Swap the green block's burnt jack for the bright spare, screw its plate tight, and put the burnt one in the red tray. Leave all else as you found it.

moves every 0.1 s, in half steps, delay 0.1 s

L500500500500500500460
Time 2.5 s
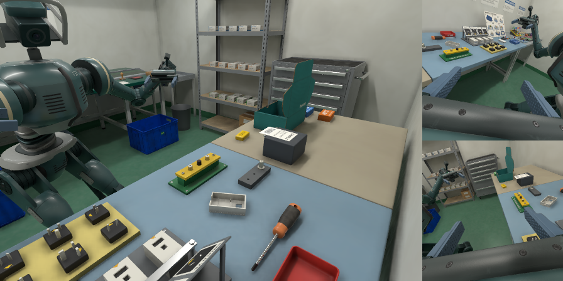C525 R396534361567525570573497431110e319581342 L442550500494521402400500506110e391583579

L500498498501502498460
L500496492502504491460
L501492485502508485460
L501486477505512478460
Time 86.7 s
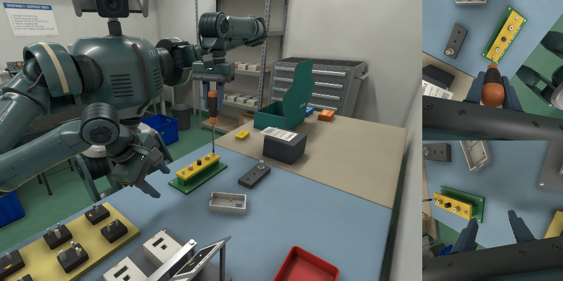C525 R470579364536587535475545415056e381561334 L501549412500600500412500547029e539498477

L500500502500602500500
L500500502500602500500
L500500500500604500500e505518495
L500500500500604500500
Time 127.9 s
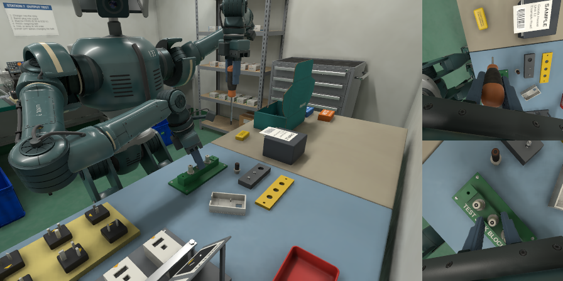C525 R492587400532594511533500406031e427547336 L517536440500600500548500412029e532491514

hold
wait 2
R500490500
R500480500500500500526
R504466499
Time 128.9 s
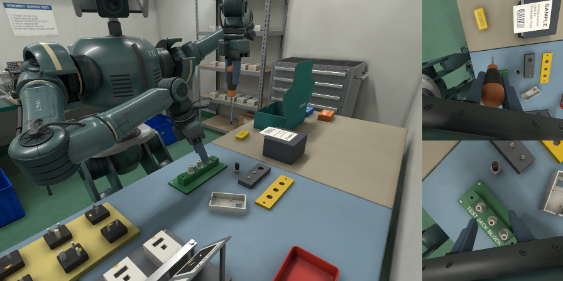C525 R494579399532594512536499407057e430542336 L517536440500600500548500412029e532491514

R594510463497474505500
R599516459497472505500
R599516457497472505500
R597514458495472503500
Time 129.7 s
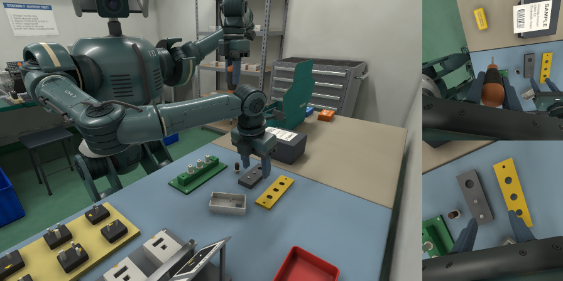C525 R533583383518597517568500427057e451536352 L517536440500600500548500412029e532491514

R550506477496486501500
R532504486498492500500
R515502494
R503500497498500499500
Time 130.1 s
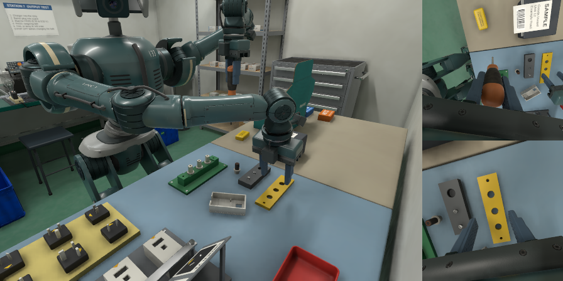C525 R544584378514597518576501435057e461533367 L517536441500600500548500412029e532491514

hold
hold
R500508502
R500514502
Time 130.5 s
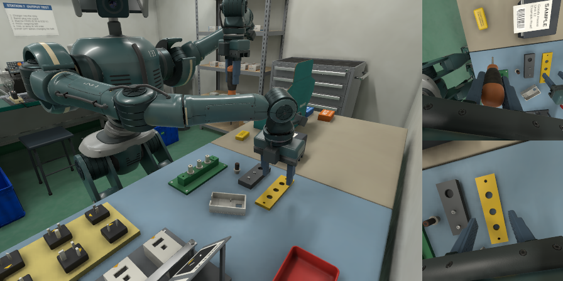C525 R545584377515597517576500435057e461532367 L517536440500600500548500412029e532491514

R500524502
R502530501
R502532501
R500530502
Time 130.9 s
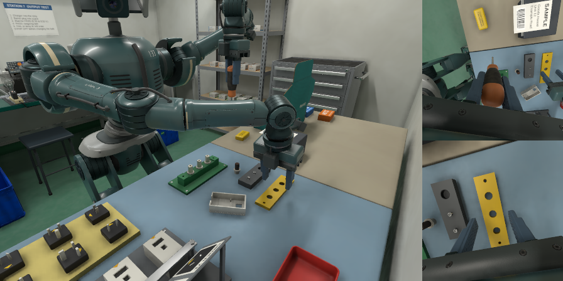C525 R545588378515598517576500435057e462535368 L517536440500600500548500412029e532491514

R500528502
R502526501
R502518501
R500510502
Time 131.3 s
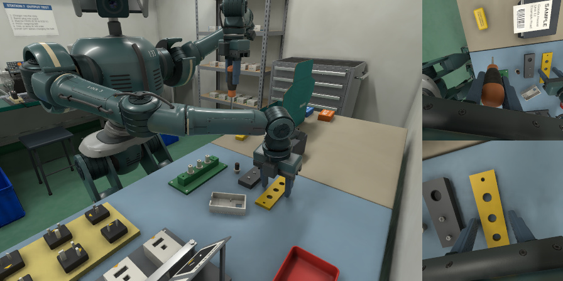C525 R545595378515597517576500435057e462537371 L517536440500600500548500412029e532491514

hold
hold
hold
R500502502500498500460
R500504502502498500460
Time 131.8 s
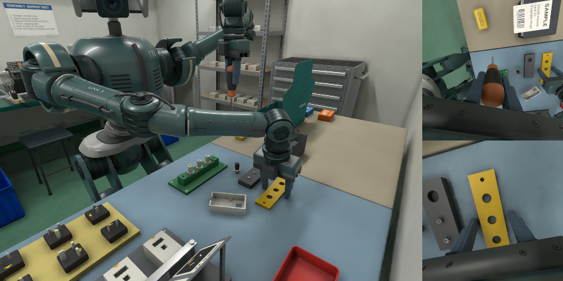C525 R545596378515598516576499435057e462538371 L517536440500600500548500412029e532491514

R500504500502500500460
R500504500500500502460
R500504500500500502490
R500504500500500500490
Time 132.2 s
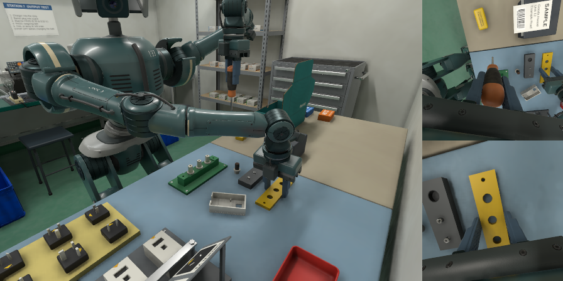C525 R545596378515597517576500435042e462537372 L517536441500600500548500412029e532491514

R500504500500500500490
hold
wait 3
R500496500
R500484500
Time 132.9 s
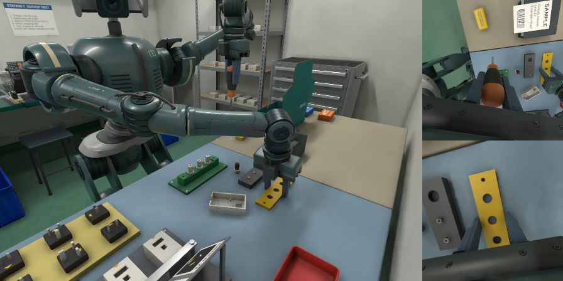C525 R545596378515597517576500435042e462538372 L517536441500600500548500412029e532491514

R500462500
R500444500
R496440501
R490444502
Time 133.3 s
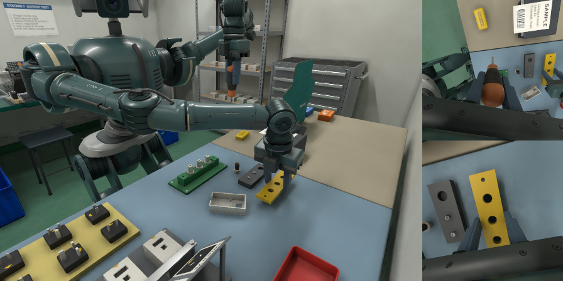C525 R545589378515597517576500435042e462534370 L517536440500600500548500412029e532491514

R474458511
R455474517
R434490524
R423498529e449526434
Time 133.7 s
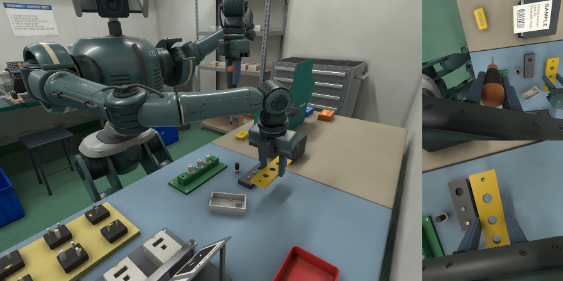C525 R540580381515597517576499435042e457532360 L517536441500600500548500412029e532491514

R419500530
R421500530
R419500530
R419500530
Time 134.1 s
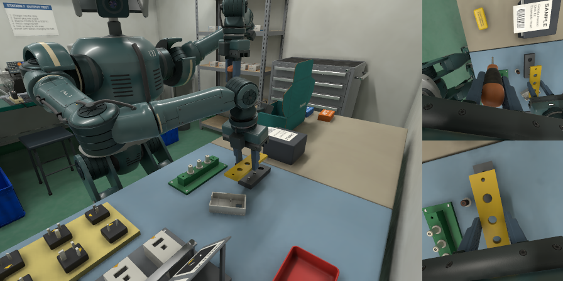C525 R523579387515597517576499435042e447536347 L517536440500600500548500412029e532491514

R421500530
R421502532
R423502531
R425502529
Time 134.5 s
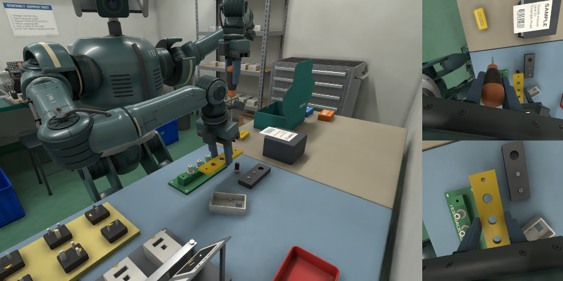C525 R506579393515597517576499435042e438539340 L517536440500600500548500412029e532491514

R438504524
R453508518
R474510511500502502500
R491510504
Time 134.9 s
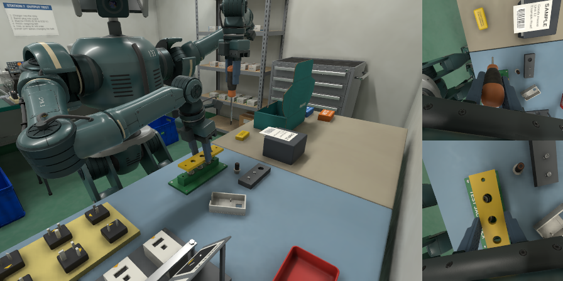C525 R492580399515597517576499435042e432541336 L517536440500600500548500412029e532491514

hold
hold
hold
R500500500
R500504500
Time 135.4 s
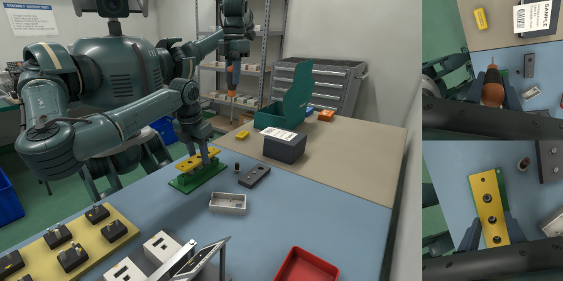C525 R491581399515598517576500435042e432541336 L517536440500600500548500412029e532491514

R498508500
R498510500
R500512500
R500516500
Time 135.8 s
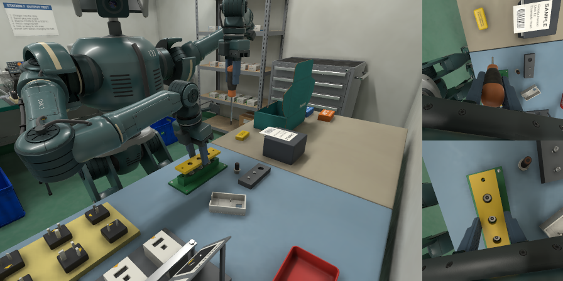C525 R491583399515597517576500435042e431542336 L517536440500600500548500412029e532491514

R500522500
R500526498
R500524500
R500512500
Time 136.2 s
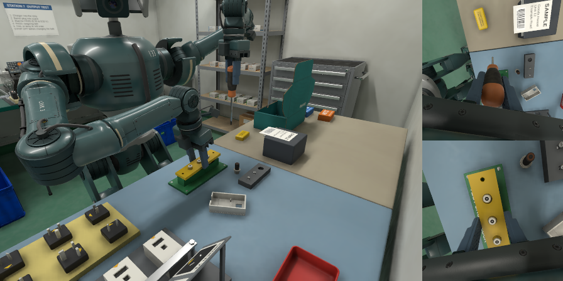C525 R491587399514598517576500435042e431544337 L517536440500600500548500412029e532491514

R500508500
R500508500
R500508500
R500506500504500499514
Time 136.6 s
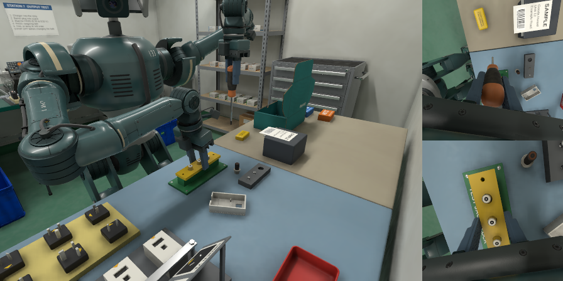C525 R491587399514598516576499435042e431544337 L517536441500600500548500412029e532491514

hold
hold
R500500500
hold
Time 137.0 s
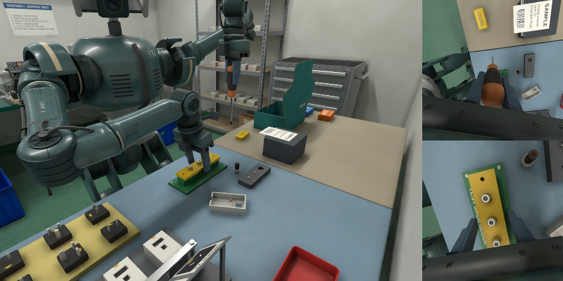C525 R491588399514598517576500435056e431545337 L517536440500600500548500412029e532491514

hold
R500490500
R502480500500500500462
R506468499498502500500
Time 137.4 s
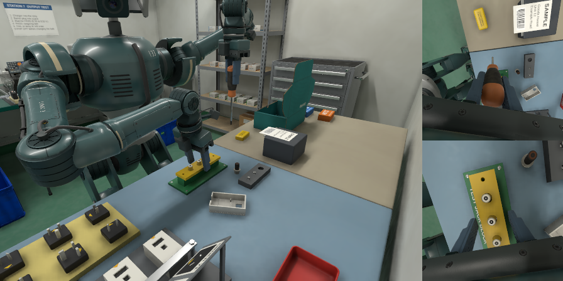C525 R491587399515597517576500435056e430544337 L517536440500600500548500412029e532491514

R514464499499506502500
R534470496497514505500
R550482494494520508500
R562494493492526510500
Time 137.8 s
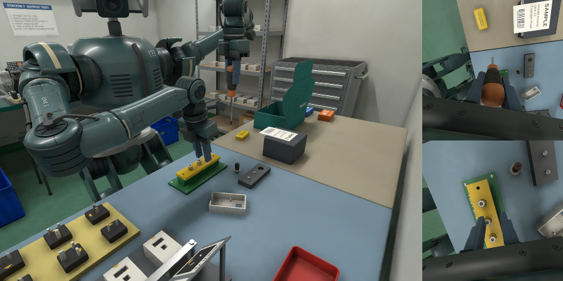C525 R496580398513598514571501429023e434540338 L517536440500600500548500412029e532491514

R570500491490530511500
R572504493490532511500
R572504493492532510500
R574504490492530510500
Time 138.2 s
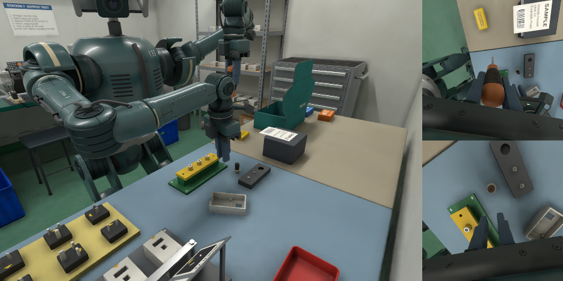C525 R511580397507600506553502415018e446537347 L517536440500600500548500412029e532491514

R572506491492528508500
R568514493493522506500
R562524493495516505500
R548524494
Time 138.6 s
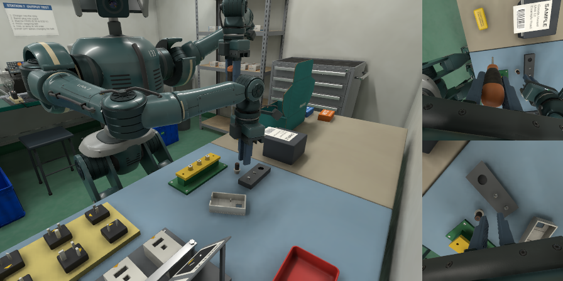C525 R526583395500600501536501407018e457533360 L517536441500600500548500412029e532491514

R532520496498502499500
R516512498
hold
hold
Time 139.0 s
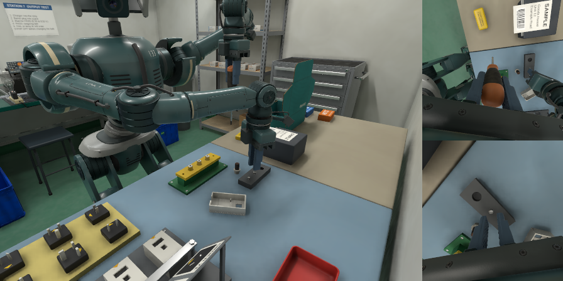C525 R532586395500600500534500406018e462534368 L517536440500600500548500412029e532491514

hold
R500506500
R499514502
R499522502
R500526502
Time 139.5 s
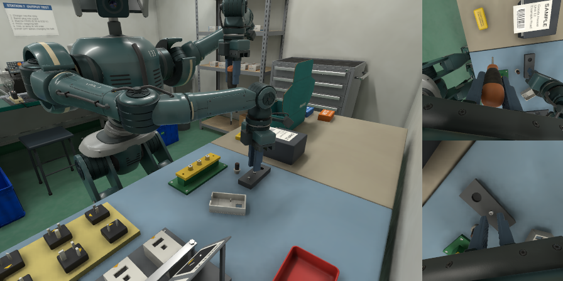C525 R532587395500600500534500406018e461534368 L517536440500600500548500412029e532491514

R500522502
R500512500
R500506500
hold
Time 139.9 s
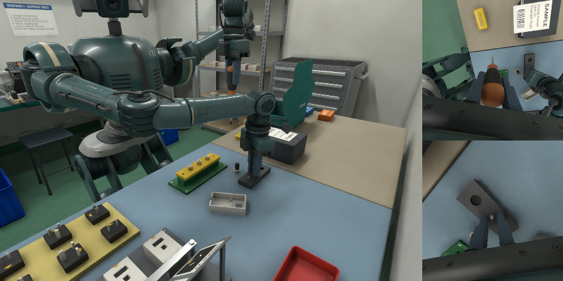C525 R532592395500600500534500406018e461536369 L517536440500600500548500412029e532491514

hold
R498500500500500500482
hold
R500500500
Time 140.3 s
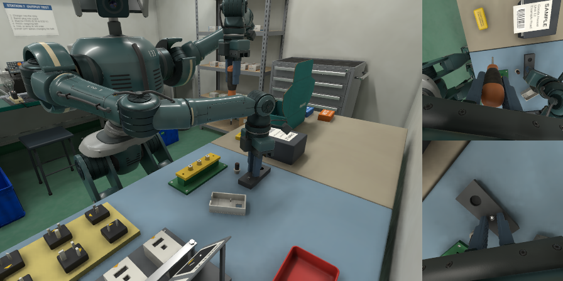C525 R532592395500600500534500406013e461537369 L517536440500600500548500412029e532491514

hold
hold
hold
R500496500
R500492500
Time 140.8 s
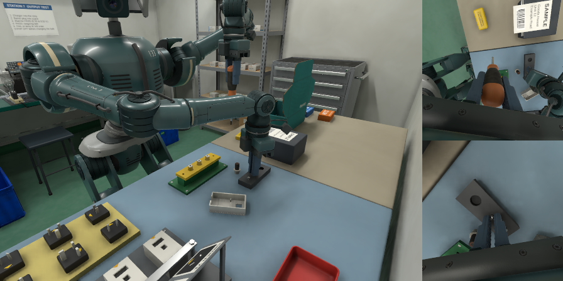C525 R532592395500600500534500406008e461537369 L517536440500600500548500412029e532491514

R500482498
R500472498
R500460500
R497454503
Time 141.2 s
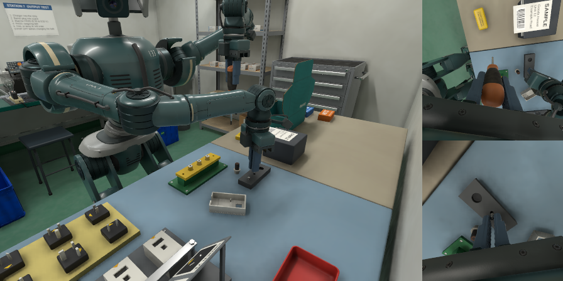C525 R532587395500600500534500406008e461535368 L517536440500600500548500412029e532491514

R483458508
R467466516
R446478530
R428490540
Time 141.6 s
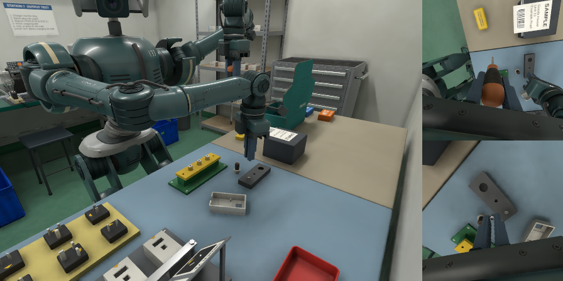C525 R527579398501600500534499406008e460531365 L517536440500600500548500412029e532491514

R418498545
R418500543e479522472
R424502541
R433502537
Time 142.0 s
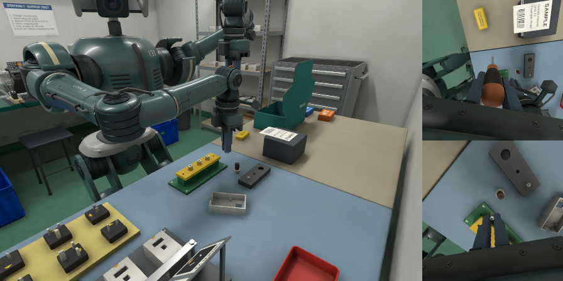C525 R512578406501600499534499406008e455534357 L517536440500600500548500412029e532491514

R451504527
R473504515
R489504507
hold
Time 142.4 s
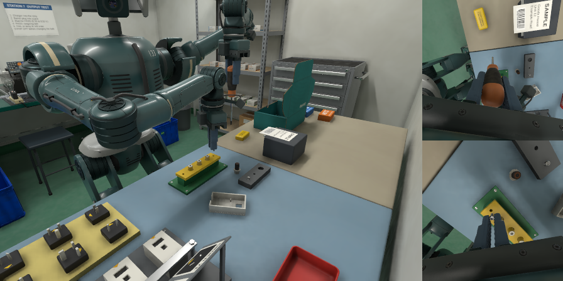C525 R501579412500600499534499406008e453536355 L517536440500600500548500412029e532491514

R500500500
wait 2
R502506501
R502514501
R500518502
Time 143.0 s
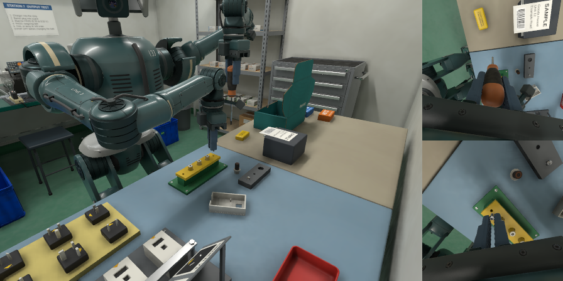C525 R501580412500600500534500406008e453536355 L517536440500600500548500412029e532491514

R498518500
R500518500
R500516500
R500510500
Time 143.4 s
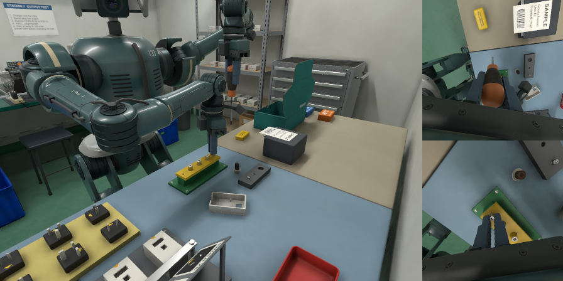C525 R501584412500600500534500406008e453538355 L517536440500600500548500412029e532491514

hold
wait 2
R500500502
R501500504
hold
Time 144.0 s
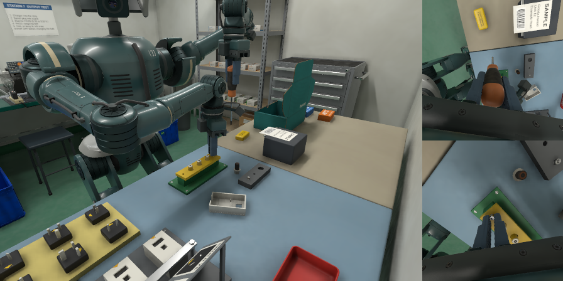C525 R501585412500600500534500406008e453539355 L517536440500600500548500412029e532491514

R500502500500500500510
R500502500500500500509
hold
hold
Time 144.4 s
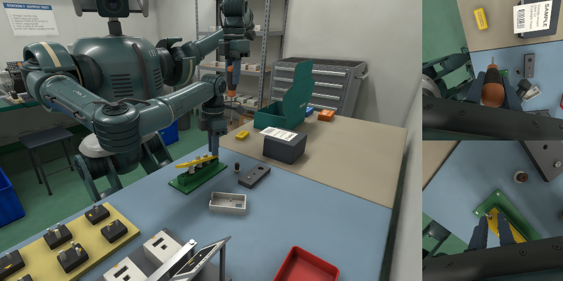C525 R501584413500600499534499406017e453538356 L517536441500600500548500412029e532490514

R497512497
R499506496
R501486498
R512474489
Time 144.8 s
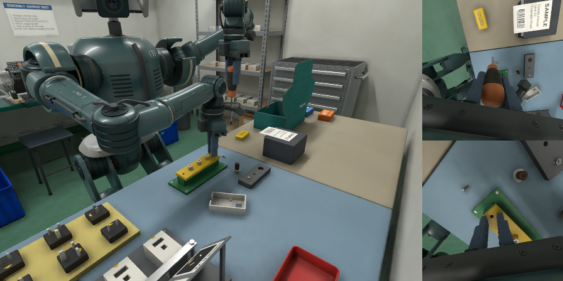C525 R501585412500600499534499406017e453539355 L517536440500600500548500412029e532491514

R525472477
R543482458
R558494444
R570502433500502500500
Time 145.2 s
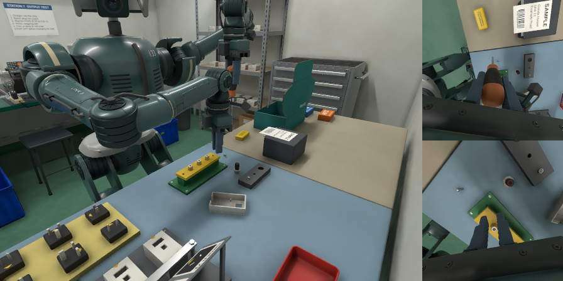C525 R506580407500600500534500406017e453535355 L517536441500600500548500412029e532491514

R572508433
R563518439
R551528448
R537528464
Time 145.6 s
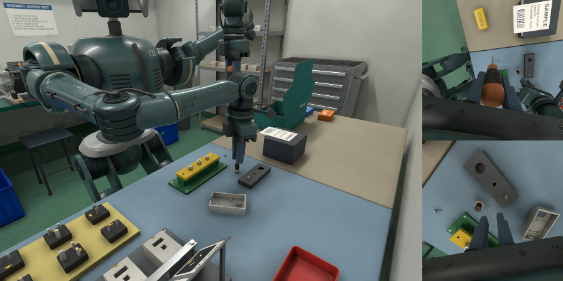C525 R519581395499600500533500406017e455533357 L517536440500600500548500412029e532491514

R522522480
R509514494
R501506498
hold
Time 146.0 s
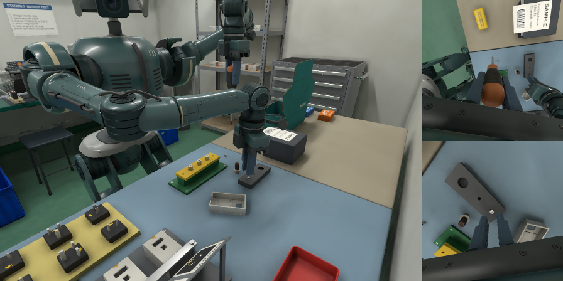C525 R526586388500600500533500406017e457534360 L517536440500600500548500412029e532491514

hold
R500506500
R500512502
R500520502
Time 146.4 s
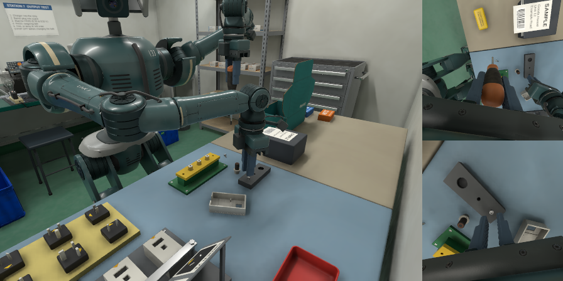C525 R526587388500600500533500406017e457535359 L517536440500600500548500412029e532491514

R500524502
R500522500
R500514500
R500506500
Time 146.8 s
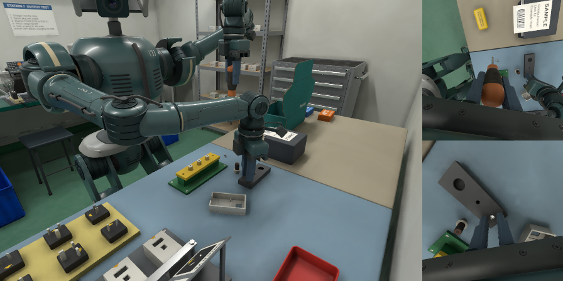C525 R526591388500600500533500406017e456537360 L517536440500600500548500412029e532491514

hold
R500500500500500500483
hold
hold
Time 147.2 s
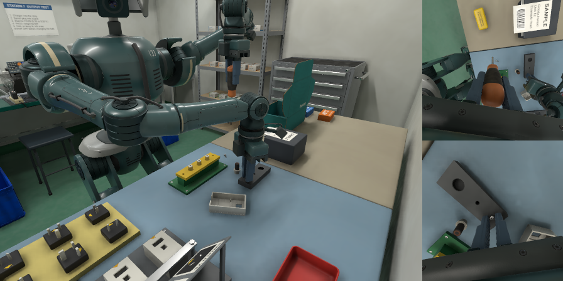C525 R526592388500600500533500406009e457537360 L517536440500600500548500412029e532491514

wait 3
R500498500
R500492500
R500482500
R500472500
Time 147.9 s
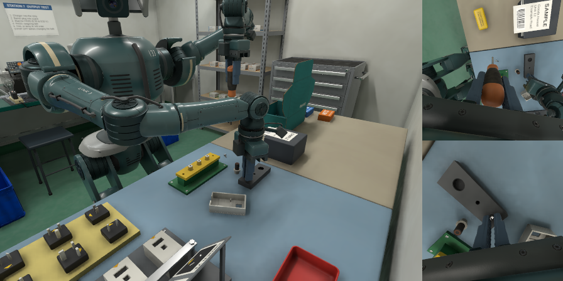C525 R526591388500600500533500406008e457537360 L517536440500600500548500412029e532491514

R500460500
R498452499
R481456498
R462466497
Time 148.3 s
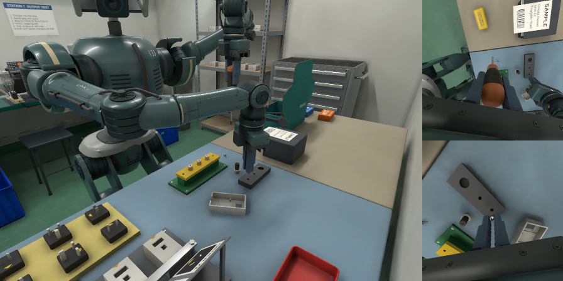C525 R526583388500600500533500406008e457533359 L517536440500600500548500412029e532491514

R435480497
R413490497
R401496498e442518438
R398500496e442522446
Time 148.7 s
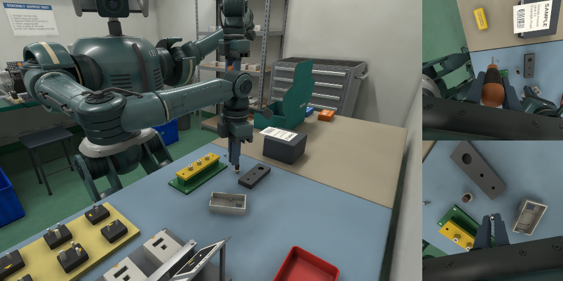C525 R513578388501600499533499406008e449532349 L517536441500600500548500412029e532491514

R398502496
R403500497
R409502498
R421502497
